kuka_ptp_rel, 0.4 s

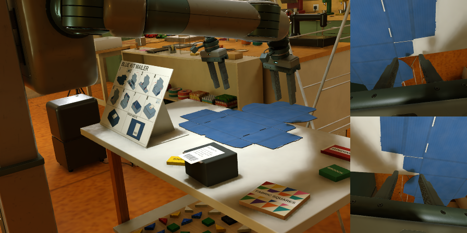R joints 80 18 -92 59 79 -69 43, 812 -124 123, 21 7 -97, -1 100 7, 56. L joints 94 22 -127 59 112 -52 31, 809 239 122, 18 -7 -98, -1 100 -7, 56. Torso joints 775. Base. Camera -246 -1100 516, 49 82 -29, 84 -54 -10

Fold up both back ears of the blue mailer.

R: PTP_REL {A1 -4.91, A2 -2.86, A3 0.03, A4 -6.60, A5 -0.99, A6 4.04, A7 -2.94}
L: PTP_REL {A1 -7.69, A2 -2.13, A3 3.93, A4 -7.09, A5 -1.91, A6 0.37, A7 -3.27}
SET_torso({t1 -1.5})
